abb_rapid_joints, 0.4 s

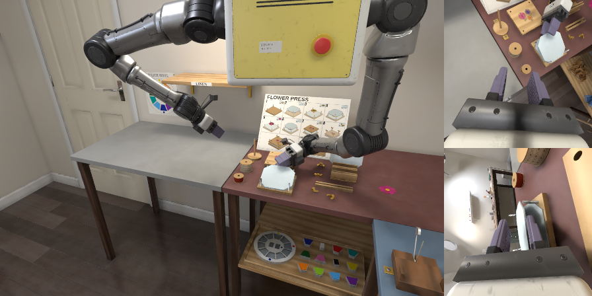R joints 7 4 -29 64 -103 89 -43, 297 10 68, -49 80 -34, 47 -9 -88, 32. L joints 48 79 -117 133 -32 -23 -102, 242 266 228, 45 -54 -71, -77 -64 0, 40. Torso joints 662. Base. Camera -744 14 633, 88 21 -43, 21 -98 -5
T_ROB_R: MoveAbsJ [7.3,4.5,-28.5,64.5,-102.8,88.6,-42.7], vmax, fine, tool0;
T_ROB_R: g_MoveTo 32.2;
T_ROB_L: MoveAbsJ [48.1,79.4,-117.3,133.1,-32.1,-23.4,-102.4], vmax, fine, tool0;
T_ROB_L: g_MoveTo 39.7;
Set_torso [662.3];
Set_base [0.0,0.0,0.0];

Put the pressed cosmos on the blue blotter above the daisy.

T_ROB_R: MoveAbsJ [9.2,4.1,-28.2,61.8,-106.0,85.4,-48.6], vmax, fine, tool0;
T_ROB_L: MoveAbsJ [48.0,79.4,-117.2,133.1,-32.3,-23.4,-102.3], vmax, fine, tool0;
Set_base [0.0,0.1,0.0];
